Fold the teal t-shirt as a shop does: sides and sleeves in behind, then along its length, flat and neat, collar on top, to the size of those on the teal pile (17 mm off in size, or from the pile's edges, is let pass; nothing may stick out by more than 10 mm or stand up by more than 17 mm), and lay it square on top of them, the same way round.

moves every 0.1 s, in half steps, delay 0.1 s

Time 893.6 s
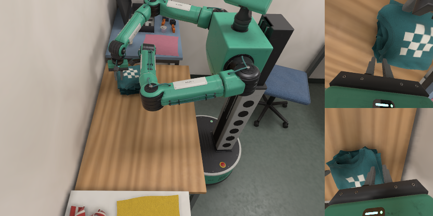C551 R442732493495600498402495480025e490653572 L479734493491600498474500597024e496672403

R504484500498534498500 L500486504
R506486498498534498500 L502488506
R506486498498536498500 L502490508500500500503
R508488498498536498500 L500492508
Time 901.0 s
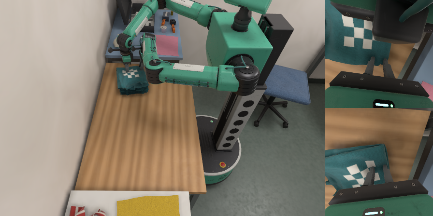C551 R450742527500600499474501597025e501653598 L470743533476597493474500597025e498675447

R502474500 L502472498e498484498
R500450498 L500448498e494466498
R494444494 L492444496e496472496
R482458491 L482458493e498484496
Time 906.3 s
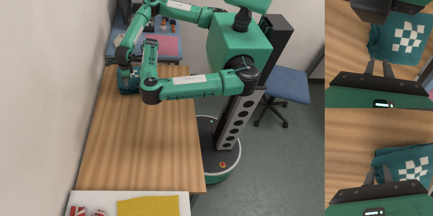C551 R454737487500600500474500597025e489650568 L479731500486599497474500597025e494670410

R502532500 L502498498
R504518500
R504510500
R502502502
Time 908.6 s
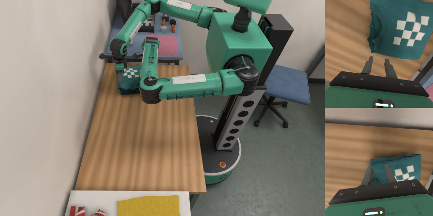C551 R444730492494600498474500597035e490648571 L484729502493600498474501597035e494670411

R458534495496500510500 L526536511502500494500
R478540497498500508500 L514542506
R494550498e496526486 L506550502
R500554498e495526484 L504554500
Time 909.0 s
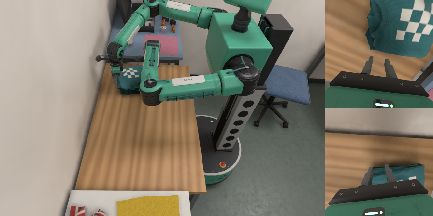C551 R436736491488599496474500597035e489653569 L488736504496600499474500597035e495675413

R502538498500500502500e498524492 L500538498
R506516500e500516500 L498516498
R508500502e500506502 L496502498
R514502504e500500500 L496502498
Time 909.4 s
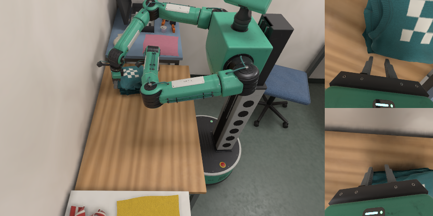C551 R435744491487599496474500597035e488657567 L488745504496600499474500597035e496679413

R514500502e500498500 L492500496
R512498502e500504502 L492498496
R514496502e502500506 L492496496
R516498503 L494498496
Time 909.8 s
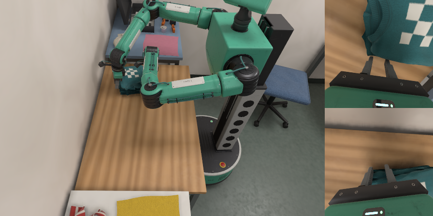C551 R438745491486599496474500597035e489656569 L486745503496600499474500597035e496680413

R514496504 L494498496
R514498504 L494496498
R512498502 L496498498e500494500
R508496502 L498498498
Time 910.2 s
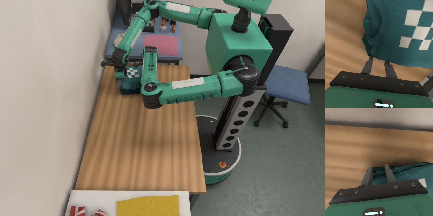C551 R440745492486599496474500597035e489655570 L485745503496600499474500597035e496680412

R506498500
hold
hold
hold
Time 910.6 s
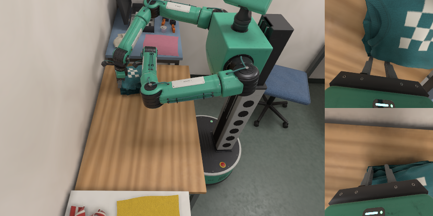C551 R441745492486599496474500597035e489655571 L484745503496600499474500597035e496679412

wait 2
R494498498 L506498500
R488496494 L512496502
R484496495 L516496503
R484494495 L516496503
R486494494 L516494501
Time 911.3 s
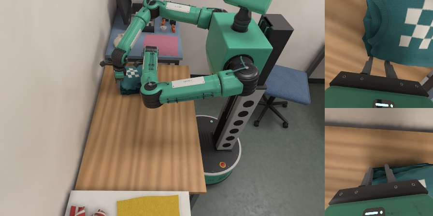C551 R439744492487599496474500597035e489655569 L486745503496600499474500597035e496679413

R486490494 L516490501
R492476496 L512478502
R498460498 L506464500
R502450500 L502452500500502502500
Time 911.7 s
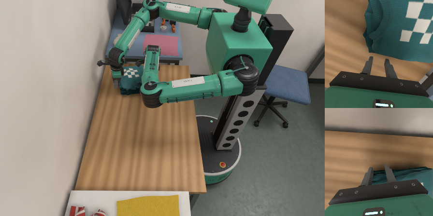C551 R436742491487599496474500597035e489655568 L488743504496600499474500597035e495679413

R504450500500500500506 L500448496500506504509
R504458500 L496452490500516510500
R506470502500500498506 L491460482500526514513e497462478
R508478506 L485466473501530518500
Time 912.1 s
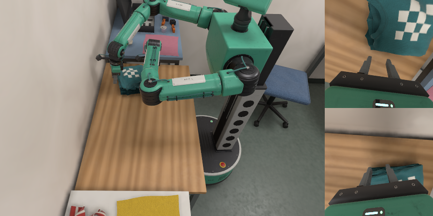C551 R436734491486599496474500597041e489650569 L488734503494600499477500597044e495673412

R510480508500500498505 L481468463501530518507
R512484510502500498500 L480474457499530518500
R514486510502500498505 L478478455499532518508
R514488510 L478482457501532518500
